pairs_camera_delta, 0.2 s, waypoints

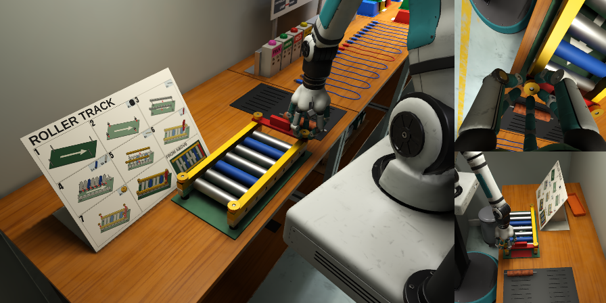R 231 -62 984, 1 78 63, -40 -57 71, 34, tips 0 -26 146, 25 -9 147, 11 20 146, -15 21 147, -24 -9 147. Base. Camera 662, -1 -78 -63

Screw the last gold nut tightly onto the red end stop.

position x=-1 y=+1 z=+0 rotation rx=-0.3 ry=-21.0 rz=-17.0 grip=+3 thumb thumb_x=+0 thumb_y=+0 thumb_z=+0 index index_x=+0 index_y=+0 index_z=+0 middle middle_x=+6 middle_y=+1 middle_z=+1 ring ring_x=+0 ring_y=-1 ring_z=+0 little little_x=+0 little_y=+0 little_z=+0 | base forward=+0 left=+0 turn_left=+0.0
